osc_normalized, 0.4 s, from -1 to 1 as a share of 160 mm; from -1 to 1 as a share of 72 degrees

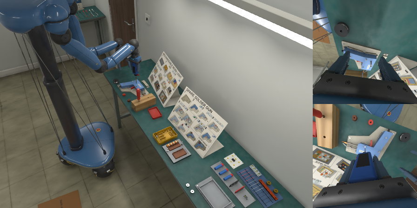R 506 83 229, 0 -1 -100, -75 67 0, 46. L 423 263 132, 13 -37 -92, 94 34 0, 81. Base. Camera 403 -1487 1289, 13 72 -68, 99 -17 1

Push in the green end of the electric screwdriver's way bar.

[0.004, 0.001, -0.094, 0.000, 0.000, 0.000, 0.23, 0.001, 0.003, -0.003, 0.000, 0.000, 0.000, -0.71, 0.000, 0.000, 0.000]
